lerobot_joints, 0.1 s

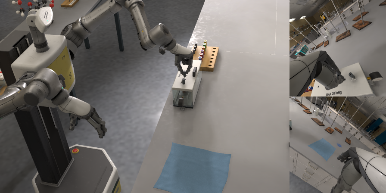R joints 99 107 -72 90 -76 79 -172, 520 -499 303, 0 0 -100, 100 0 0, 104, tips 9 -10 133, 25 112 135, 7 113 135, -11 113 131. L joints 120 46 -111 96 84 -63 92, 748 104 169, 0 -1 -100, -96 -28 0, 1, tips 16 -38 134, 18 -60 135, 7 -49 68, -11 -47 60. Torso joints 642. Base. Camera 1076 -1348 1184, -28 74 -61, 95 28 -9
{"right_j1.pos": 99.5, "right_j2.pos": 106.9, "right_j3.pos": -72.2, "right_j4.pos": 90.0, "right_j5.pos": -76.3, "right_j6.pos": 79.2, "right_j7.pos": -171.9, "right_grip.pos": 100, "right_thumb_x.pos": 8.8, "right_thumb_y.pos": -10.0, "right_thumb_z.pos": 133.1, "right_index_x.pos": 24.9, "right_index_y.pos": 112.3, "right_index_z.pos": 134.9, "right_middle_x.pos": 6.5, "right_middle_y.pos": 112.7, "right_middle_z.pos": 135.3, "right_ring_x.pos": -11.4, "right_ring_y.pos": 113.1, "right_ring_z.pos": 131.3, "left_j1.pos": 119.9, "left_j2.pos": 45.9, "left_j3.pos": -111.0, "left_j4.pos": 95.9, "left_j5.pos": 83.8, "left_j6.pos": -62.7, "left_j7.pos": 92.3, "left_grip.pos": 1, "left_thumb_x.pos": 16.5, "left_thumb_y.pos": -37.7, "left_thumb_z.pos": 133.6, "left_index_x.pos": 17.9, "left_index_y.pos": -60.2, "left_index_z.pos": 135.4, "left_middle_x.pos": 7.3, "left_middle_y.pos": -48.8, "left_middle_z.pos": 67.9, "left_ring_x.pos": -11.1, "left_ring_y.pos": -47.0, "left_ring_z.pos": 60.2, "t1.pos": 642.4, "forward.pos": 0.0, "left.pos": 0.0, "turn_left.pos": 0.0}

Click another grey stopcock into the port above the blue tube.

{"right_j1.pos": 99.5, "right_j2.pos": 106.9, "right_j3.pos": -72.2, "right_j4.pos": 90.0, "right_j5.pos": -76.3, "right_j6.pos": 79.2, "right_j7.pos": -171.9, "right_grip.pos": 100, "right_thumb_x.pos": 8.8, "right_thumb_y.pos": -9.9, "right_thumb_z.pos": 133.1, "right_index_x.pos": 24.9, "right_index_y.pos": 112.2, "right_index_z.pos": 134.9, "right_middle_x.pos": 6.5, "right_middle_y.pos": 112.7, "right_middle_z.pos": 135.4, "right_ring_x.pos": -11.4, "right_ring_y.pos": 113.0, "right_ring_z.pos": 131.4, "left_j1.pos": 119.5, "left_j2.pos": 45.9, "left_j3.pos": -111.1, "left_j4.pos": 95.9, "left_j5.pos": 83.4, "left_j6.pos": -62.5, "left_j7.pos": 92.4, "left_grip.pos": 0, "left_thumb_x.pos": 20.4, "left_thumb_y.pos": -74.2, "left_thumb_z.pos": 115.6, "left_index_x.pos": 24.7, "left_index_y.pos": -24.4, "left_index_z.pos": 114.5, "left_middle_x.pos": 7.3, "left_middle_y.pos": -48.4, "left_middle_z.pos": 68.0, "left_ring_x.pos": -11.1, "left_ring_y.pos": -46.3, "left_ring_z.pos": 60.6, "t1.pos": 642.4, "forward.pos": 0.2, "left.pos": -0.1, "turn_left.pos": 0.0}
